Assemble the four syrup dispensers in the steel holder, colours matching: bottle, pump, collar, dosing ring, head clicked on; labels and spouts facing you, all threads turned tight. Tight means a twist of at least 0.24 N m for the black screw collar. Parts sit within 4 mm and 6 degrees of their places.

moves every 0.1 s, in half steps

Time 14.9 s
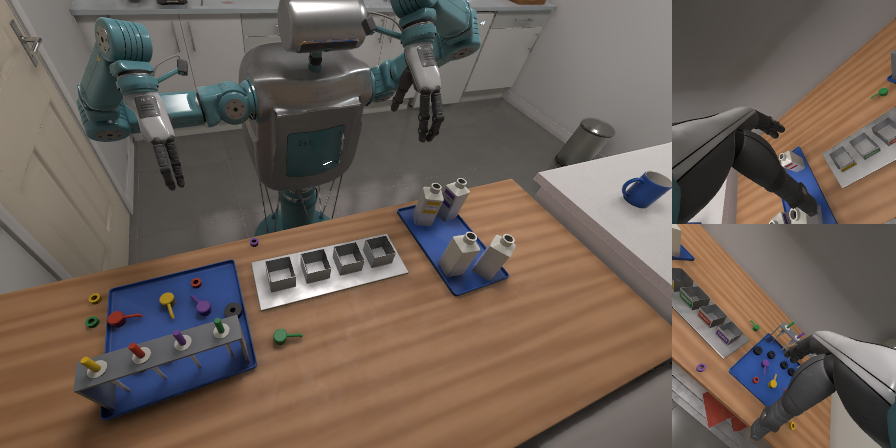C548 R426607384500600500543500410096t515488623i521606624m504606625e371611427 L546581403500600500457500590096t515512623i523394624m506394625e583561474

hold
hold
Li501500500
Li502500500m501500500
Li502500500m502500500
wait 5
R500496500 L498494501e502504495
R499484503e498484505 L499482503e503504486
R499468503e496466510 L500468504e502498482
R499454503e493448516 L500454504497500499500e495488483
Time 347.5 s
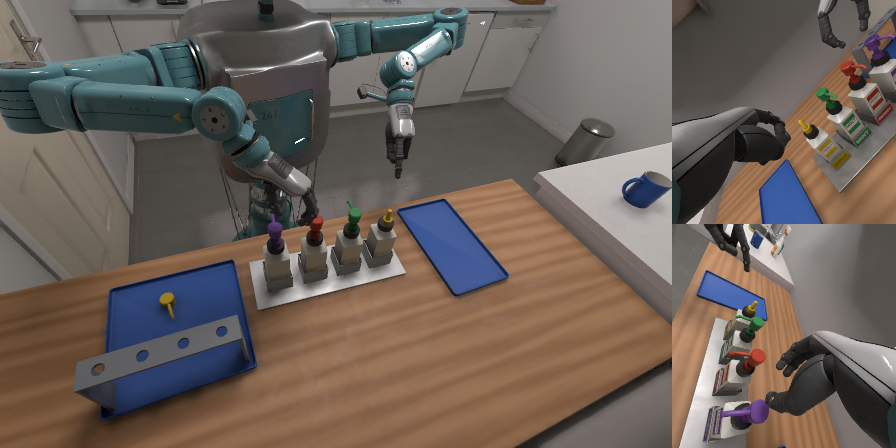C548 R486613359500600499594499466035t515522624i524572625m506572625e392566368 L547616412504597475483526595000t532422595i529390621m505460564e586566505

R420528471501566502500e439508520
R422532473502566499500
R424534472502566499500
R425538474501566502500
R426540476501566502500
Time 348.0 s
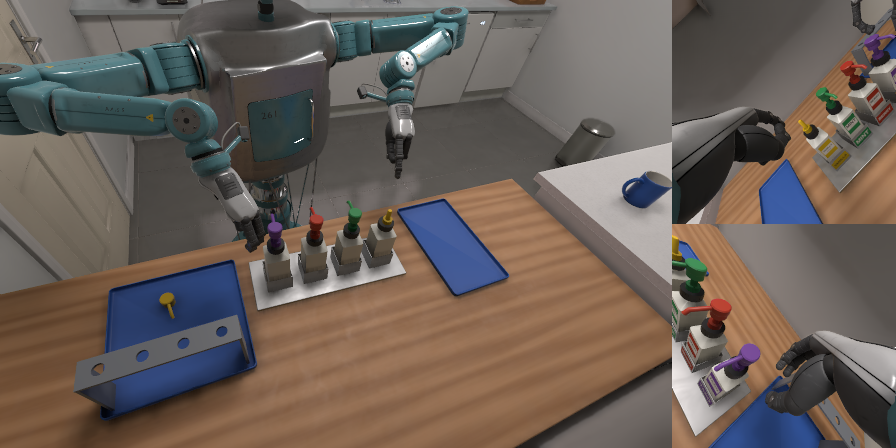C548 R465622352500600499558500418035t515522624i524572625m506572625e378571373 L547616412504597475483526595000t532422595i529390621m505460564e586566505

R426544476500566500500
R427546477500566500500
R429548479501566502500e488514503
R432552480501566502500e494508500
R432554480500564500500
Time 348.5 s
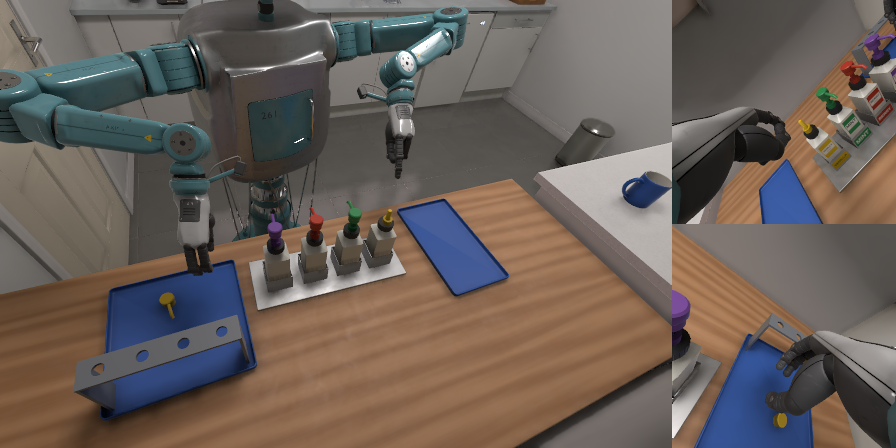C548 R446635346500600500500500400035t515522624i524572625m506572625e373576375 L547616412504597475483526595000t532422595i529390621m505460564e586566505

R432556482500564500500
R435558483500566500500
R438560486500566500500
R439562488501566502500
R441564487499564503500
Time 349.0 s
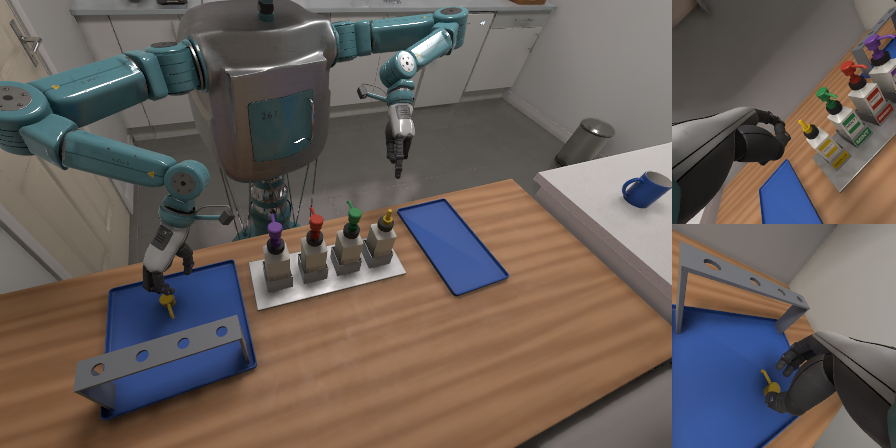C548 R429651342500600501443501418035t515522624i524572625m506572625e374581375 L547616412505597475483526595000t532422595i529390621m505460564e586566505

R445564487498562501500e517512489
R458548493500546500500
R474528495500528500500
R487518499500518500500
R491514499500512500500
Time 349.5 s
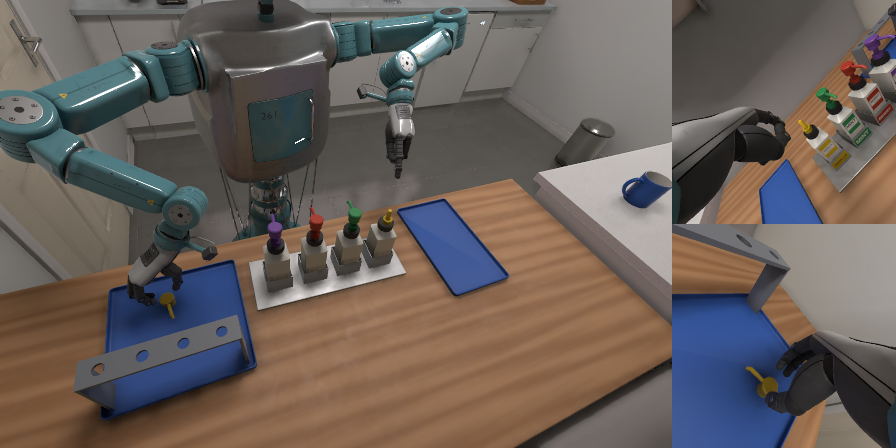C548 R420661341500600500420500441035t515522624i524572625m506572625e377584373 L547616412505597475483526595000t532422595i529390621m505460564e586566505

R495508498500506500500
R497504499
hold
hold
R501516502
R501532502t500501500i500499500m500499500
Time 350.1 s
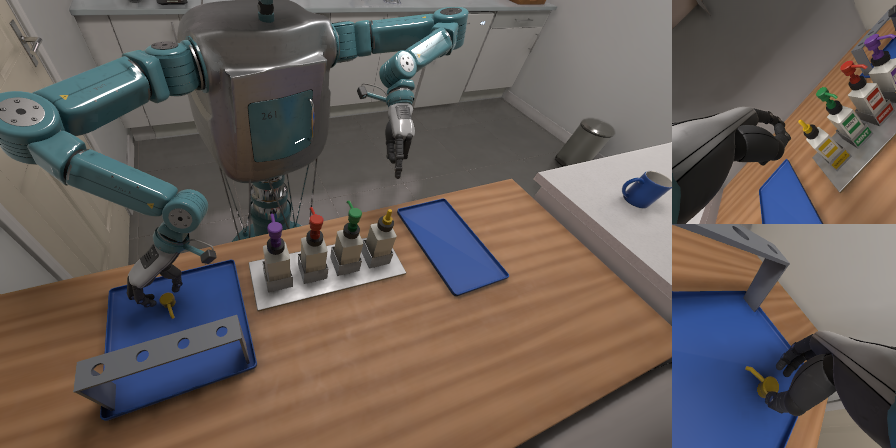C548 R420663341500600500419500442035t515522624i524572625m506572625e377584373 L547616412505597475483526595000t532422595i529390621m505460564e586567505

R501536502t500502500i500499500
R500532500t501507499i500497500m500496499
R500520500498502501500t500503500i500497500m500496500
R500510500t500502501i500497501m500496501
R500504500500500500500t500501501i500496501m500496501
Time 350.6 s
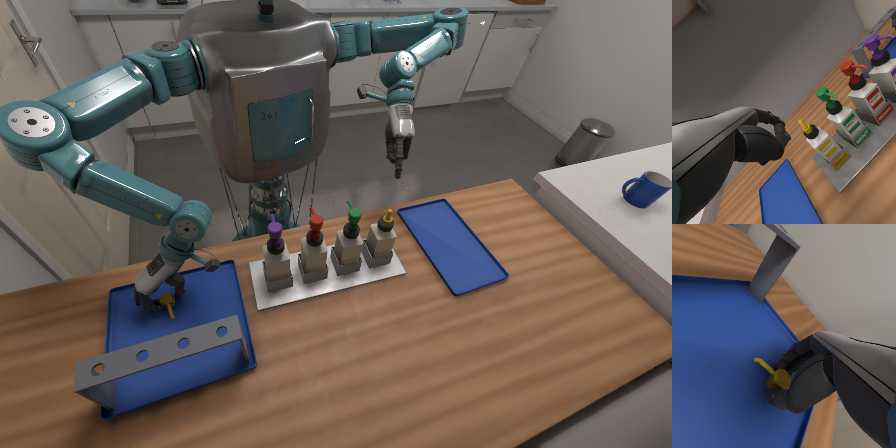C548 R420670341500600500418499443027t515526624i524569625m506568625e380587371 L547616412505597475483526595000t532422595i529390621m505460564e586567505

Rt500503500i500496500m500495500
Rt500504500i500493500m500494500
Rt499500500i500494500m500499500
Rt500501500i500499500m500498499
Rt501509498i499497499m500496498
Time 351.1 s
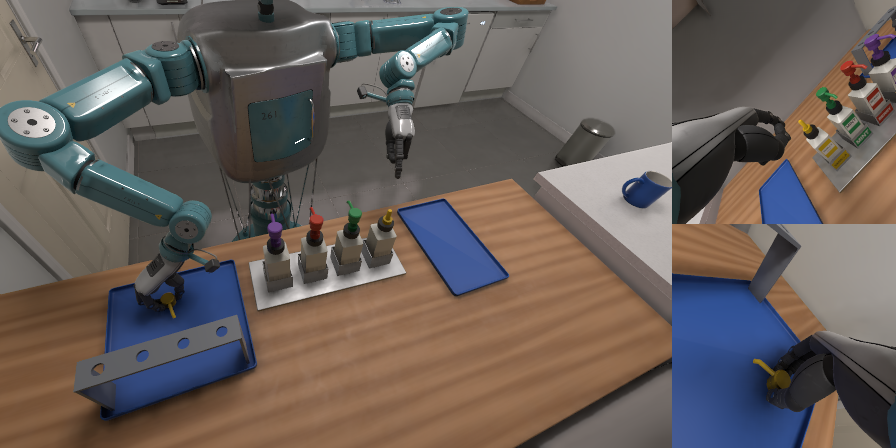C548 R420670341500600500418500442023t515526625i524563626m506564626e380587371 L547616412505597475483526595000t532422595i529390621m505460564e586567505

Rt502516496i499495498m500493497
R504488499500494500500t502517495i499493497m500492497
R514472497500486500500t501517495i499491497m499491497
R536442492500466500500
R560416489500444500500m499490496e489464504
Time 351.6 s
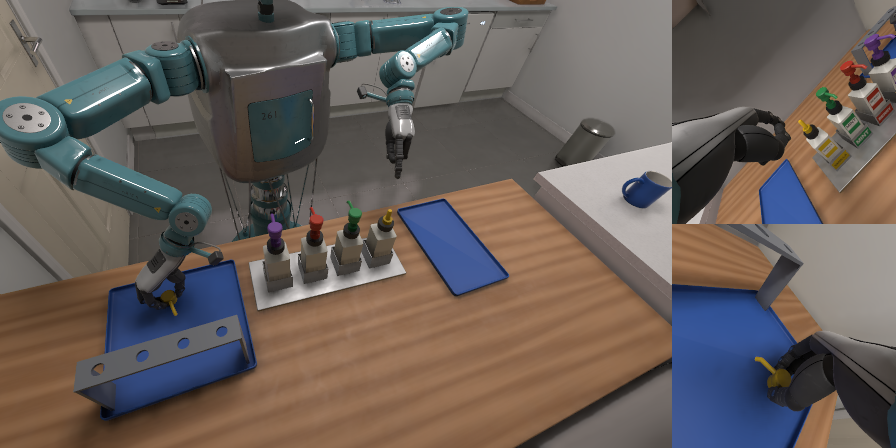C548 R423664340500600500426500433019t516529624i524563625m506563626e378585372 L547616412505597475483526595000t532422595i529390621m505460564e586567505

R577406493500434500500t501517495 Le498490501
R585410498500432500500t501518495i498491497
R591418503500432500500
R597426505500434500500
R601432510500434500500
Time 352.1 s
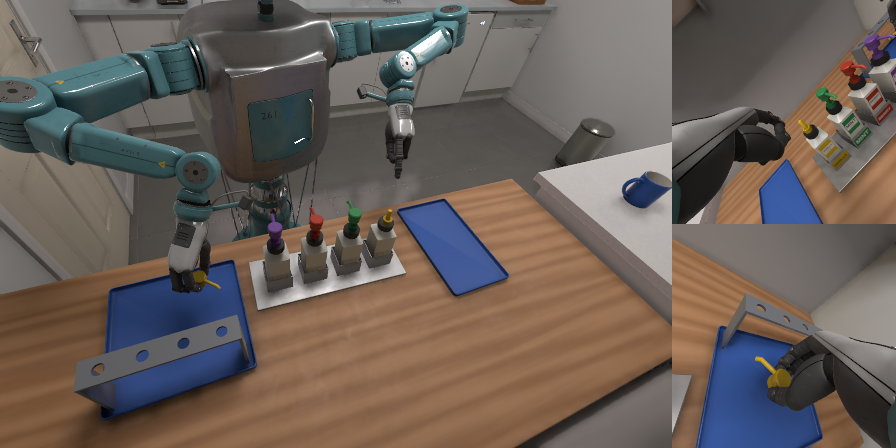C548 R446641339500600500479500402018t516529624i523563625m506562625e381576371 L547616412505597475483526595000t532422595i529390621m505460564e585565505

R604436513502432499500
R605442516502432499500e539466491
R607446520500432500500
R609450526500432500500
R610454528502432499500
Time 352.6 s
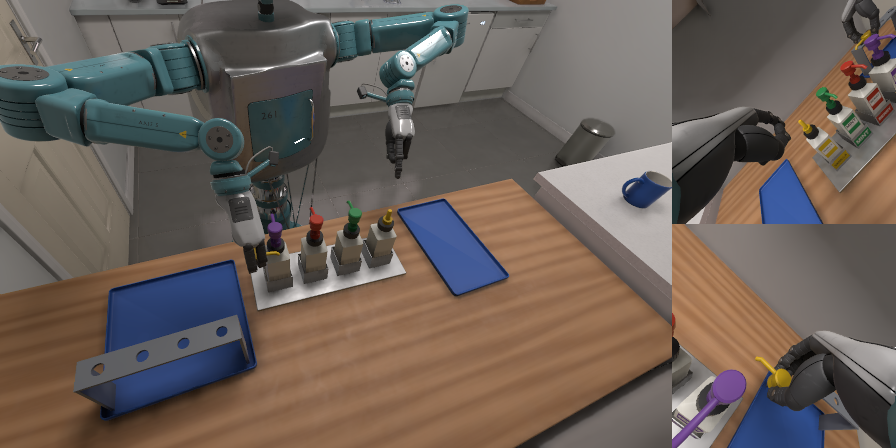C548 R475625344499600500541500409018t516529624i523563625m506562625e392568368 L547616412505597475483526595000t532422595i529390621m505460564e585565505

R611460531502434499500
R610464534499434498500e570480492
R612470538499432498500e573480495
R611472542501432497500
R611478546502432499500
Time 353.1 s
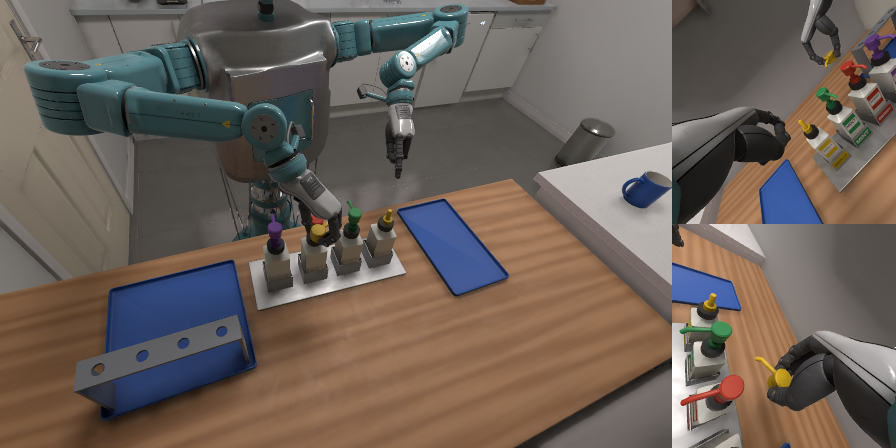C548 R505616354499600500587500450018t516529624i523563625m506562625e411564366 L547616412505597475483526595000t532422595i529390621m505460564e585565505

R609484552500432500500
R606490557500432500500
R603496565499432498500
R597504571499432498500e604530523
R588510575499436498500e603528532
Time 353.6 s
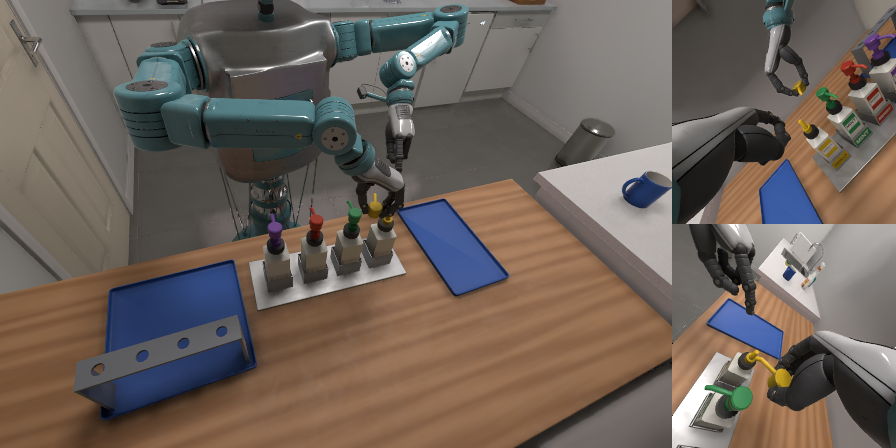C548 R533613370499600500599501511018t516529624i523563625m506562625e439570369 L547616412505597475483526595000t532422595i529390621m505460564e585565505

R560512560499452498500
R533510539500470500500
R515508522500482500500
R510506515499488498500
R506504510
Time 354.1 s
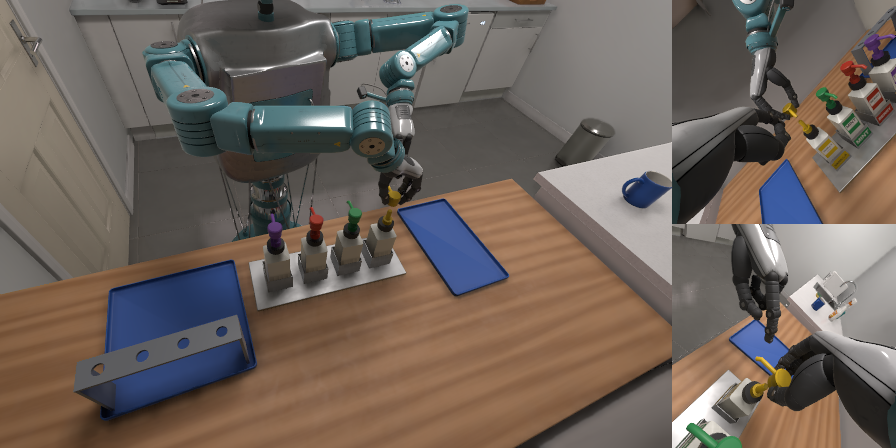C548 R543616381500600500592500538018t516529624i523563625m506562625e451574374 L547616412505597475483526595000t532422595i529390621m505460564e585565505

R503500503500498500500
R500500500
hold
R500504500t500520493i499489497m500490496 L497500499500498500500
R499520498t500522492i499488496m500489495 L482504492497486499500
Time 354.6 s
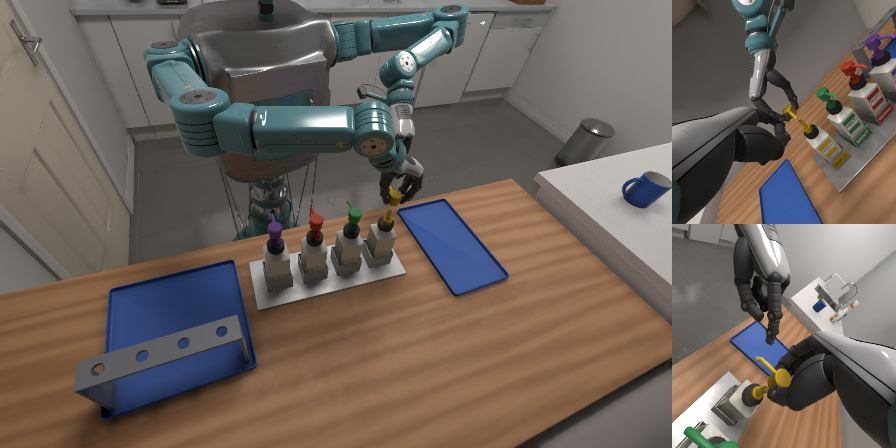C548 R544616381500600500592500539018t515529624i524563625m506562625e452574374 L547616412505597475482526595000t532422595i529390621m505460564e585565505

R499538496t501523492 L464506484497472497500
R499538496m500488495 L451508481495466498500
R499524496 L451506481495464498500
R500514500 L455506483494464496500
R501512502 L457506483494464496500
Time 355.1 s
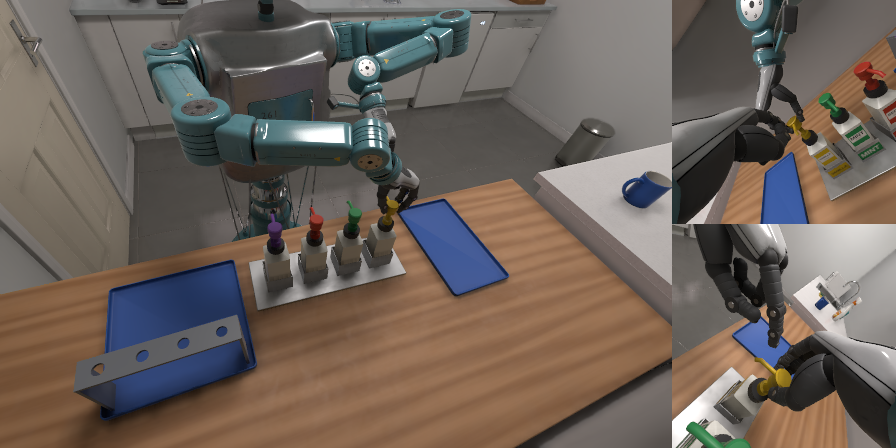C548 R543623381500600500592500539018t514530624i525562625m507563625e451579373 L536618407515595473456530585000t532422595i529390621m505460564e579563480

R500510500 L464508480495466498500
L475510475495468498500e449502419
L495514470497480497500e465502449
L509516464
L523514465
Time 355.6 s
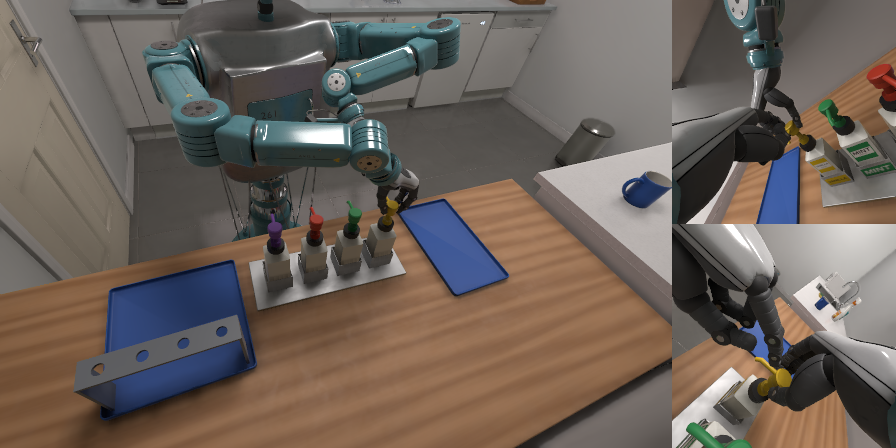C548 R543624381500600500592500539018t514530624i525562625m507563625e451579373 L532621400523594474440534572000t532422595i529390621m505460564e569564462

Rt503523492 L526514468
L521512477
L513506484
L508502493
hold
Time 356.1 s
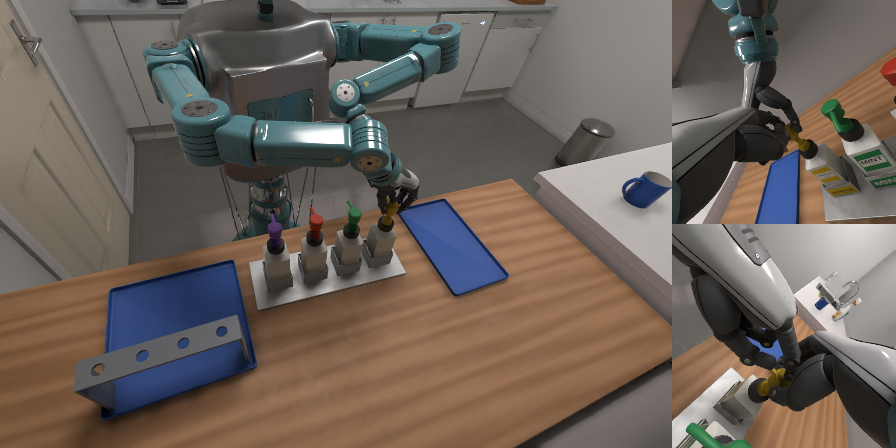C548 R543624381500600500592500539018t515530624i525562625m507563625e451579373 L536623395522594474440534572000t532422595i529390621m505460564e570566463

hold
hold
R498506501499498498500t505528489i497486495m499485494 L499506498
R498506501500494496500t505529488i497485495m499485493 L499512498
R497508499t505530488 L498516501
R499510498 L499516503
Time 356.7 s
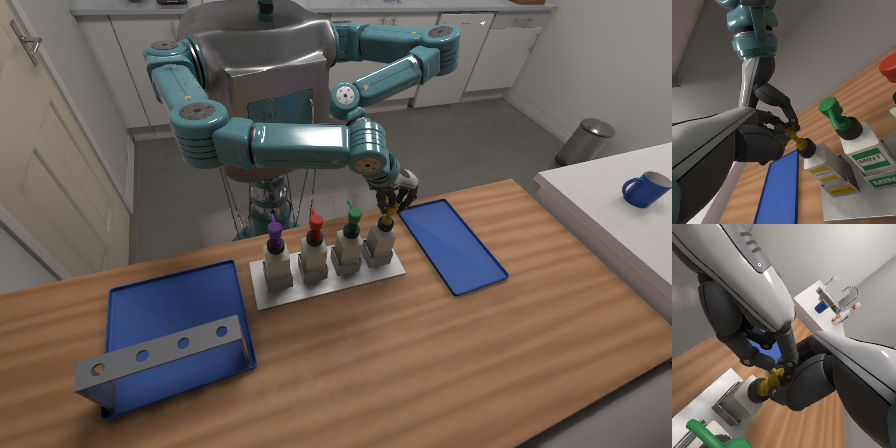C548 R543624381503600500591498541017t516530624i525562625m507563625e450580373 L536625394523594474440535572000t532422595i529389621m505460564e570567462

R500510500 L499518503
R500512500 L501520502i500503501
R500514500 L501520502
R501514502 L501522502e499504496
R501514502e500500500 L501522502i499506503
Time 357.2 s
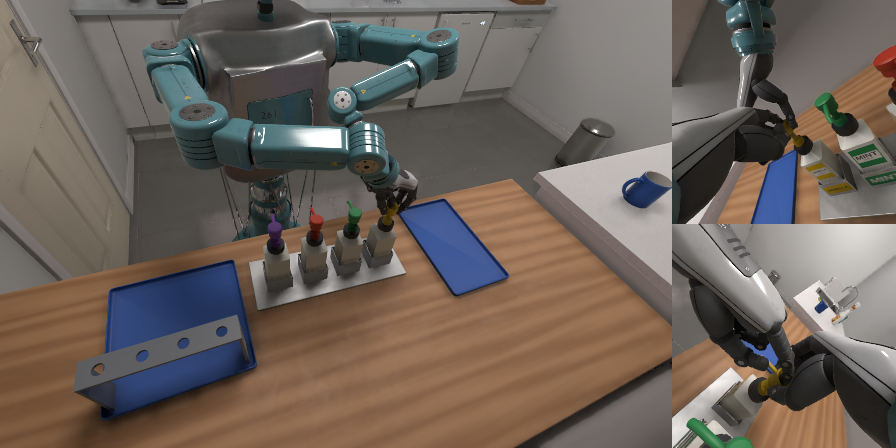C548 R543624381503600500591498541017t516530624i525562625m507562625e451580373 L536627395523593472440537571000t532422595i530383618m505460564e570569461

R500516500e500498500 L501524502
L501524502506500504500i499510505
R501516502 L501526502
Li499514506
Li499516507
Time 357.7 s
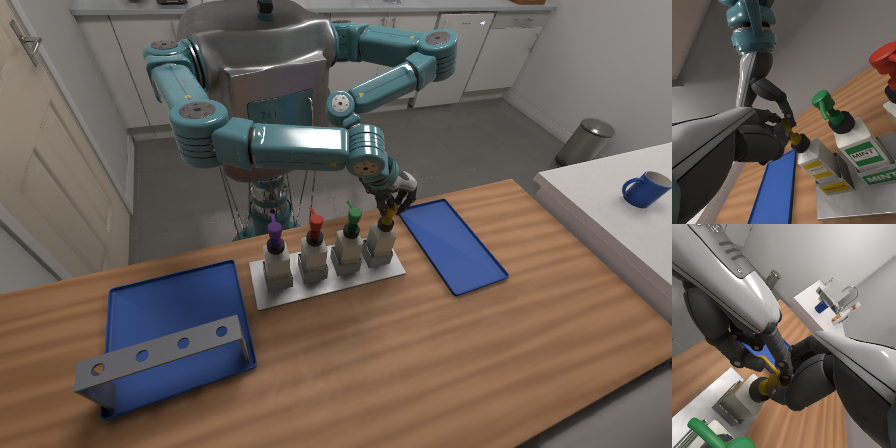C548 R543625381503600500591497541017t516530624i525562625m507562625e450580373 L535629395524592470440538571000t532422595i530379616m505460564e569570461

Li499517507
Li499519507
L504516500i498520508
R500506500 L504506500i498520508
R500502500 L503494501i498521507
